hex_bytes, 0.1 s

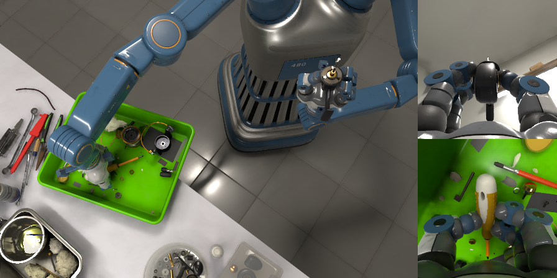R -290 879 197, 1 100 -2, -33 2 95, 11, tips 0 -17 107, 16 17 109, -15 15 109. L 235 577 309, -16 -99 -7, -97 14 20, 23, tips 0 23 115, 15 -22 117, -15 -22 117. Camera 901, 0 95 31, 100 0 0

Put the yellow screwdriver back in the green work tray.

7FD80280F800800800FED800800800800800800800800800800800800800800800EFC800800800800800800800800800
